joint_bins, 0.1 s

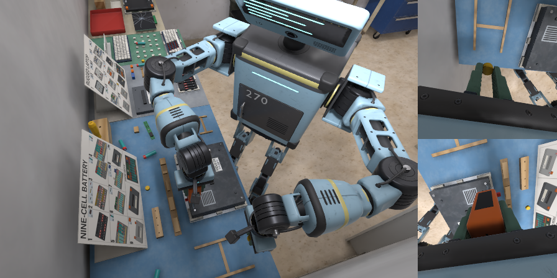R joints 110 14 -101 79 -81 83 12, 513 -51 247, 1 -1 -100, 78 -63 2, 42. L joints 113 30 -104 80 102 -83 2, 541 180 264, 0 -1 -100, -73 -69 0, 18. Torso joints 502. Base. Camera 776 146 988, -51 -30 -81, -56 83 5

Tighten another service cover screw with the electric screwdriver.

127 126 128 125 129 129 127 69 128 128 128 128 128 128 128 0 128 128 128 128
